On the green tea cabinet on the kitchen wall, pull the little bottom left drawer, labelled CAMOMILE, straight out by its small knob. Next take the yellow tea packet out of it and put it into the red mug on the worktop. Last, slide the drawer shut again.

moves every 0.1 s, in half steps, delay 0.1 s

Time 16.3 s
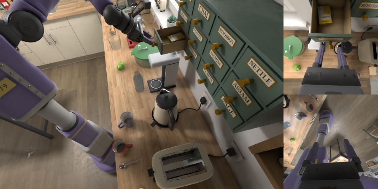C557 R401566256500600500445500416068e354538232 L501594379567574511509507401034e427535403

L506466501506518528500
L508470502506518528505
L510472502506518528500
L512476503506520528511e533504475
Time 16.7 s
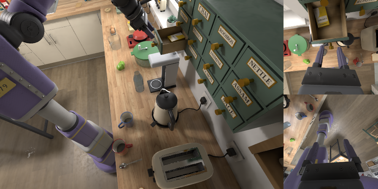C557 R402566256500600500445500416068e355538232 L504587379551586507494512401035e430532400

L515480506505520530500
L521484507508518529507
L523486508506518526500
L522486503505518524503
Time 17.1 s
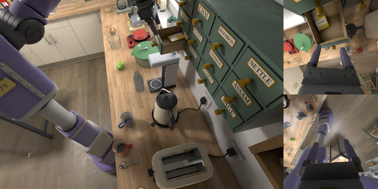C557 R402566256500600500445500416068e354538232 L509584381531595505477512403052e439533390

L516490502504514517500
L508494502503508511500
hold
L494498501
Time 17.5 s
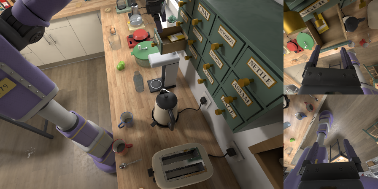C557 R402566256500600500445500416068e354538232 L513583381521598505469511406055e445535382

hold
hold
hold
hold
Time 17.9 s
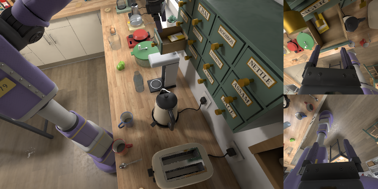C557 R401566256500600500445500416068e354538232 L513583382522597505469512406055e445535382

L493498496
L490498498
hold
hold
